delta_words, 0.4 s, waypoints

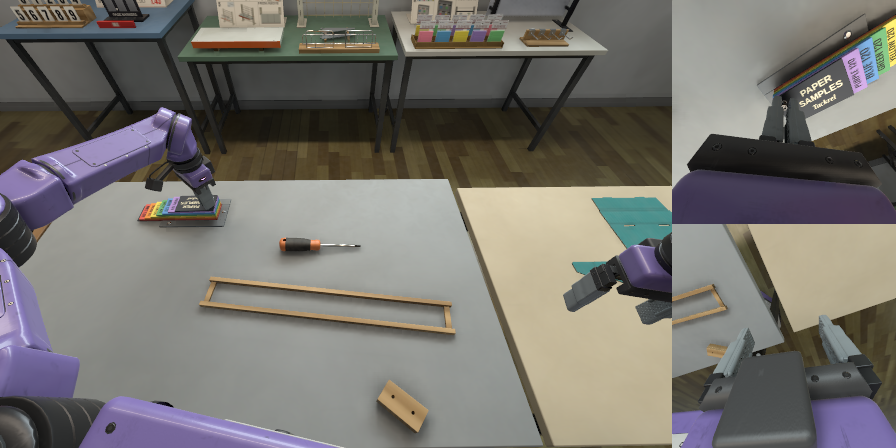R 416 430 180, 0 100 0, 98 0 -19, 94. L -334 565 520, 0 100 0, -74 0 67, 10. Base. Camera 1450, 0 79 62, 100 0 0

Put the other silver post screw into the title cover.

R right 0 L down 6 cw 7 close 9
